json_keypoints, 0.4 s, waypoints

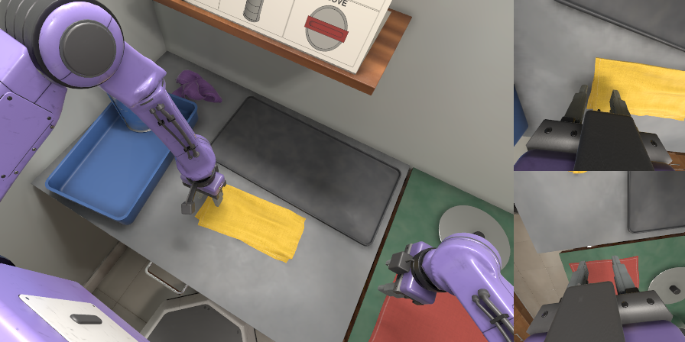R 455 -288 152, -1 8 -100, 100 9 0, 46. L 421 167 38, 0 -6 -100, 15 -99 6, 44. Base. Camera 219 -79 798, 40 22 -89, 55 -84 4
{"right": {"points": [456.1, -298.3, 271.1, 422.5, -291.2, 151.5, 488.2, -285.1, 151.6]}, "left": {"points": [420.6, 174.3, 157.6, 425.6, 135.4, 39.8, 416.3, 198.5, 35.9]}, "base": [0.0, 0.0, 0.000]}

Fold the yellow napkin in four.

{"right": {"points": [456.0, -298.3, 271.1, 422.4, -291.2, 151.5, 488.0, -285.1, 151.6]}, "left": {"points": [422.6, 172.4, 131.2, 428.1, 133.5, 13.4, 418.3, 196.5, 9.5]}}
